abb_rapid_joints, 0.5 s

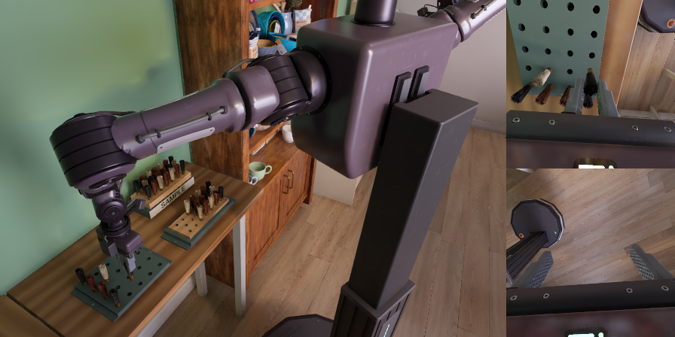R joints 38 141 -50 108 -77 36 76, 191 -588 491, 0 0 -100, 0 -100 0, 110. L joints 47 85 -87 94 -50 -6 30, 323 490 119, 1 0 -100, -92 -39 -1, 18. Torso joints 937. Base. Camera -357 598 839, 65 -51 -56, -61 -79 1
T_ROB_R: MoveAbsJ [37.9,140.6,-49.9,108.3,-77.3,35.7,75.9], vmax, fine, tool0;
T_ROB_R: g_MoveTo 110.0;
T_ROB_L: MoveAbsJ [47.1,85.1,-87.4,94.1,-49.7,-6.1,29.5], vmax, fine, tool0;
T_ROB_L: g_MoveTo 17.9;
Set_torso [936.7];
Set_base [0.0,0.0,0.0];

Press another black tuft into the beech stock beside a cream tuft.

T_ROB_R: MoveAbsJ [37.9,140.7,-49.9,108.3,-77.3,35.8,75.8], vmax, fine, tool0;
T_ROB_L: MoveAbsJ [55.7,72.3,-90.0,97.0,-58.0,-13.8,43.5], vmax, fine, tool0;
T_ROB_L: g_MoveTo 0.0;
Set_base [0.1,0.0,0.0];
